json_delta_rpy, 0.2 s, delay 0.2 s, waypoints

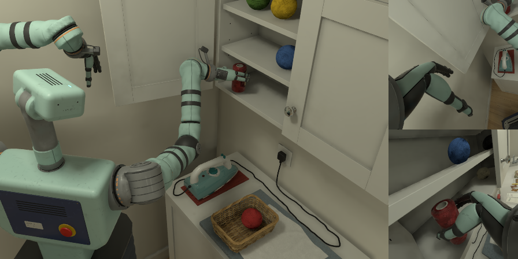R 633 -434 574, 83 -40 -39, -44 -90 0, 69, tips 13 -1 104, 18 81 105, 4 80 105. L 291 -13 701, -2 -5 -100, -99 -11 2, 81, tips 13 10 103, 18 -89 104, 3 -89 105. Camera -687 -514 1253, 80 15 -58, 18 -98 -1

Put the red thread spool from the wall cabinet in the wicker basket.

{"right": {"position": {"x": 1.8, "y": -0.7, "z": 0.6}, "rotation": {"roll": -0.5, "pitch": -0.4, "yaw": 0.2}, "grip": 0.81, "thumb": {"thumb_x": 0.0, "thumb_y": 3.3, "thumb_z": 0.2}, "index": {"index_x": 0.0, "index_y": -3.3, "index_z": 0.2}, "middle": {"middle_x": 0.0, "middle_y": -2.5, "middle_z": 0.0}}, "left": {"position": {"x": -0.5, "y": 0.5, "z": 0.1}, "rotation": {"roll": 0.2, "pitch": 0.2, "yaw": -0.8}}}
